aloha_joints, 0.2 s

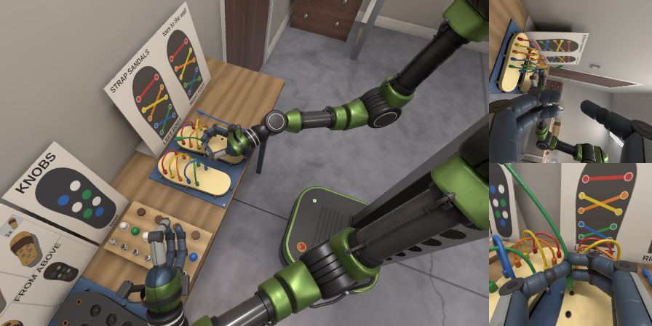R joints -31 6 86 61 -29 29, 637 119 900, 95 26 -18, 28 -96 10, 0, tips 0 -8 130, 12 7 132, -12 8 131. L joints 49 23 77 129 -98 116, 535 417 1086, 44 -89 -7, 12 -2 99, 26, tips 0 22 129, 12 -21 131, -12 -21 131. Torso joints 597. Base. Camera 359 503 1586, 16 -46 -87, -93 -37 3
[0.853, 0.401, 1.348, 2.249, -1.713, 2.022, 0.21, 0.000, 0.022, 0.129, 0.012, -0.021, 0.131, -0.012, -0.021, 0.131, -0.532, 0.104, 1.509, 1.066, -0.500, 0.510, 0.00, 0.000, -0.008, 0.130, 0.012, 0.007, 0.132, -0.012, 0.008, 0.131, 0.597, 0.000, 0.000, 0.000]

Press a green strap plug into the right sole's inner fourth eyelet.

[0.853, 0.401, 1.348, 2.249, -1.713, 2.022, 0.21, 0.000, 0.023, 0.129, 0.012, -0.021, 0.131, -0.012, -0.021, 0.131, -0.532, 0.104, 1.509, 1.067, -0.500, 0.510, 0.00, 0.000, -0.004, 0.128, 0.012, 0.003, 0.129, -0.012, 0.005, 0.130, 0.597, 0.000, 0.000, 0.000]
